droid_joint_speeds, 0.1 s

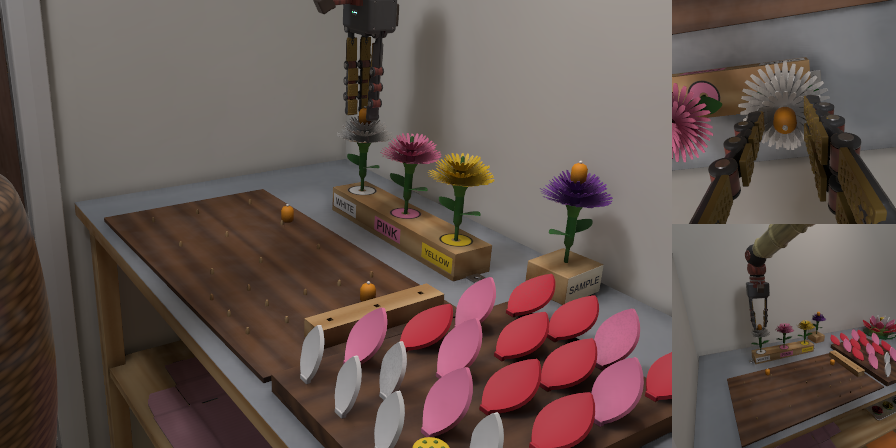R joints 1 57 11 45 0 67 24, 845 -17 194, 0 0 -100, 43 90 0, 36. Torso joints 267. Camera -208 -734 489, 75 55 -37, 60 -80 3

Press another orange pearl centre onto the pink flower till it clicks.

[-0.02, -0.14, 0.08, 0.15, 0.00, -0.09, 0.02, 0.73, 0.000]
